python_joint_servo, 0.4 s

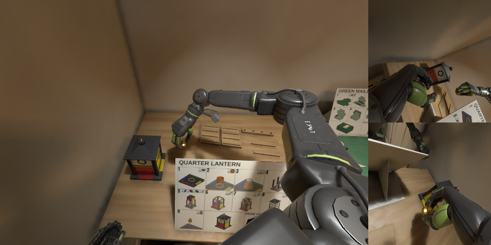R joints 87 54 -100 87 126 -64 -77, 465 -221 186, 1 1 -100, -14 99 0, 20, tips 15 28 124, 24 63 125, 6 64 125, -10 42 56, -22 42 51. L joints -49 11 -4 125 118 -21 -11, 272 99 151, 42 -90 8, -88 -39 26, 26, tips 15 -27 124, 21 -67 125, 4 -67 126, -12 -68 122, -27 -70 109. Torso joints 461. Base. Camera 96 -39 677, 67 -34 -66, -45 -89 0
right.servo_j([1.519, 0.941, -1.746, 1.523, 2.194, -1.118, -1.343])
right.gripper.move(0.020)
right.move_thumb(0.015, 0.028, 0.124)
right.move_index(0.024, 0.063, 0.125)
right.move_middle(0.006, 0.064, 0.125)
right.move_ring(-0.010, 0.042, 0.056)
right.move_little(-0.022, 0.042, 0.051)
left.servo_j([-0.850, 0.197, -0.072, 2.190, 2.054, -0.364, -0.200])
left.gripper.move(0.026)
left.move_thumb(0.015, -0.027, 0.124)
left.move_index(0.021, -0.067, 0.125)
left.move_middle(0.004, -0.067, 0.126)
left.move_ring(-0.012, -0.068, 0.122)
left.move_little(-0.027, -0.070, 0.109)
torso.move(0.461)
base.move(0.000, 0.000, 0.000)

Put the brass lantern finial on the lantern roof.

right.servo_j([1.577, 0.722, -1.707, 1.425, 2.191, -1.121, -1.187])
right.gripper.move(0.004)
right.move_thumb(0.016, 0.039, 0.121)
right.move_index(0.023, 0.058, 0.124)
right.move_middle(0.006, 0.058, 0.123)
right.move_ring(-0.010, 0.042, 0.057)
left.servo_j([-0.848, 0.193, -0.069, 2.183, 2.057, -0.372, -0.206])
left.gripper.move(0.025)
left.move_index(0.021, -0.067, 0.126)
left.move_ring(-0.012, -0.067, 0.122)
torso.move(0.463)
